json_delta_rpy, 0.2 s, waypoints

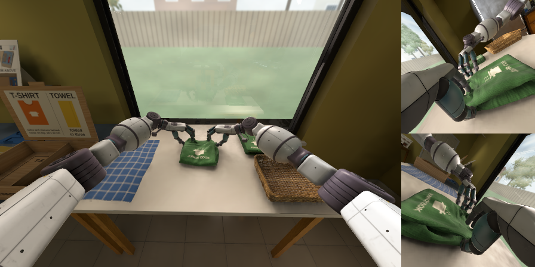R 918 -87 40, 16 40 -90, 34 83 44, 45, tips 22 25 153, 29 90 155, 6 90 155. L 935 86 37, 5 -43 -90, -14 89 -43, 45, tips 22 -24 153, 30 -88 155, 6 -90 155. Base. Head 0 35. Camera 233 0 581, 82 0 -57, 0 -100 0

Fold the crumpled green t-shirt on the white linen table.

{"right": {"position": {"x": 0.1, "y": 2.1, "z": -2.4}, "rotation": {"roll": -1.6, "pitch": 0.5, "yaw": 0.0}, "grip": 0.27, "thumb": {"thumb_x": 0.1, "thumb_y": 6.5, "thumb_z": 0.0}, "index": {"index_x": 0.0, "index_y": -8.2, "index_z": 0.0}, "middle": {"middle_x": 0.0, "middle_y": -8.1, "middle_z": 0.0}}, "left": {"position": {"x": 0.0, "y": 0.0, "z": -4.0}, "rotation": {"roll": 1.8, "pitch": 0.0, "yaw": 0.0}, "grip": 0.25, "thumb": {"thumb_x": 0.1, "thumb_y": -7.3, "thumb_z": 0.0}, "index": {"index_x": 0.0, "index_y": 11.4, "index_z": 0.0}, "middle": {"middle_x": 0.0, "middle_y": 8.1, "middle_z": 0.0}}, "base": {"forward": 0.1, "left": -0.4, "turn_left": 0.0}, "head": {"pan": -0.5, "tilt": 0.0}}
